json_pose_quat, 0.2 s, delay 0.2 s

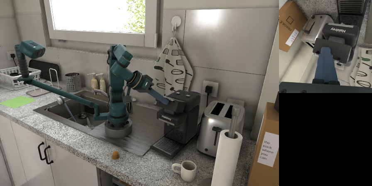R 233 171 259, -2 78 -62, -91 -27 -32, 0. Camera 908 -76 569, -91 19 -36, 21 98 0
{"arm": {"position": [0.233, 0.171, 0.259], "rotation": [0.362, -0.760, 0.483, 0.241], "gripper": 0.000}}

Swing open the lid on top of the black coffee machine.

{"arm": {"position": [0.209, 0.201, 0.312], "rotation": [0.298, -0.827, 0.469, 0.083]}}
